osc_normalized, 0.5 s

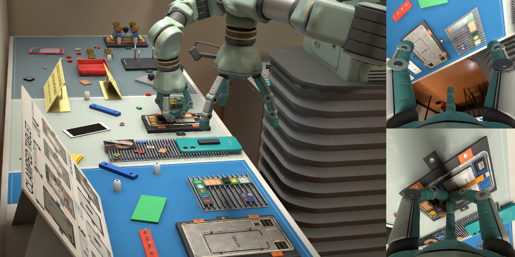R 428 -207 19, -14 0 -99, -51 86 7, 3, tips 0 -13 132, 5 3 132, -8 4 133. L 409 262 221, 0 0 -100, 0 -100 0, 142, tips 0 82 147, 71 -41 147, -71 -41 147. Base. Camera 786 1410 696, -23 -89 -39, -97 22 6

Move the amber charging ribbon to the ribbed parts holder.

[0.002, 0.000, 0.039, 0.000, 0.000, 0.000, 1.00, 0.000, 0.014, 0.001, -0.016, -0.007, -0.006, 0.010, -0.008, -0.003, 0.000, 0.000, 0.000, 0.000, 0.000, 0.000, -1.00, 0.000, 0.000, 0.000, 0.000, 0.000, 0.000, 0.000, 0.000, 0.000, 0.000, 0.000, 0.000]
